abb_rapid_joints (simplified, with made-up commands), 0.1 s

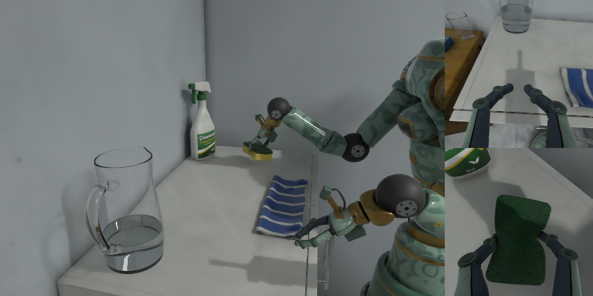R joints 37 -10 -6 90 -30 -99 129, 498 -146 62, 41 -35 -84, -65 -76 0, 42, tips 0 -26 97, 0 26 97. L joints -19 27 38 128 49 -63 80, 335 367 80, 82 1 -57, 1 -100 0, 12, tips 0 11 97, 0 -11 97. Torso joints 379. Camera 331 870 415, 26 -91 -33, -96 -27 -1
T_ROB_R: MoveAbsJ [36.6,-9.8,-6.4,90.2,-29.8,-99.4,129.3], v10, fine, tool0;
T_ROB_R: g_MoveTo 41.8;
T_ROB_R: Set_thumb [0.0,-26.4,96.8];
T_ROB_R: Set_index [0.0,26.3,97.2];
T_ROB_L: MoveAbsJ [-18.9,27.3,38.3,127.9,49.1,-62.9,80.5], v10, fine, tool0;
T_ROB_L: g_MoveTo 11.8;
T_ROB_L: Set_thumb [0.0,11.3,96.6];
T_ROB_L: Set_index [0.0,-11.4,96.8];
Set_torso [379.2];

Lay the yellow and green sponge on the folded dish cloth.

T_ROB_R: MoveAbsJ [31.5,-11.6,-10.2,97.5,-27.9,-100.5,123.6], v300, fine, tool0;
T_ROB_R: g_MoveTo 13.6;
T_ROB_R: Set_thumb [0.0,-13.4,93.8];
T_ROB_R: Set_index [0.0,6.7,92.2];
T_ROB_L: g_MoveTo 12.2;
T_ROB_L: Set_thumb [0.0,11.1,96.5];
T_ROB_L: Set_index [0.0,-11.6,96.9];
